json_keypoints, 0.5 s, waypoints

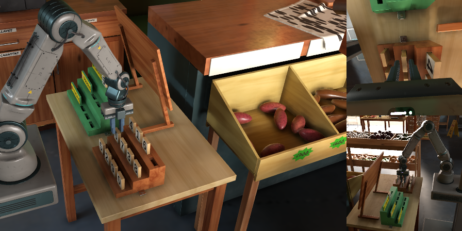R 446 92 112, -1 -1 -100, 100 4 -1, 22. Base. Camera 44 -1117 1103, 38 72 -58, 90 -42 7
{"arm": {"points": [446.9, 92.9, 231.6, 425.5, 91.4, 111.8, 467.1, 92.9, 111.5]}, "base": [0.0, 0.0, 0.000]}

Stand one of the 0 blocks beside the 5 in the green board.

{"arm": {"points": [446.7, 92.7, 219.3, 425.3, 91.5, 99.4, 467.0, 93.1, 99.2]}, "base": [0.3, 0.0, 0.000]}
